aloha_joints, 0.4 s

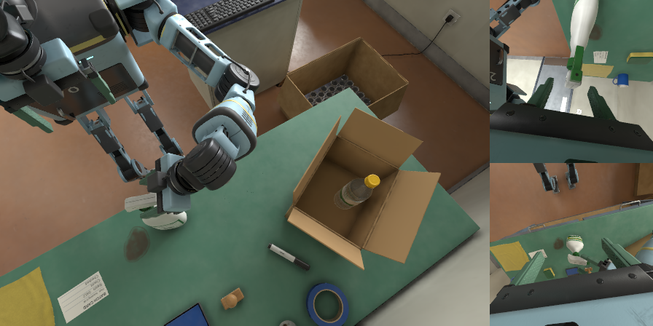R joints 138 3 -65 88 -66 114 -85, 364 32 427, 0 0 -100, 0 100 0, 110. L joints 96 24 -48 82 110 -92 -54, 519 43 276, -28 -72 -64, 93 -36 0, 66. Torso joints 423. Camera 750 163 821, -32 18 -93, 51 86 -1
[1.670, 0.418, -0.841, 1.425, 1.916, -1.608, -0.936, 0.60, 2.400, 0.058, -1.140, 1.542, -1.151, 1.998, -1.478, 1.00, 0.423]

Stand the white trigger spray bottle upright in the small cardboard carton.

[1.624, 0.399, -0.873, 1.462, 1.879, -1.549, -0.933, 0.60, 2.401, 0.058, -1.139, 1.541, -1.151, 1.999, -1.478, 1.00, 0.423]
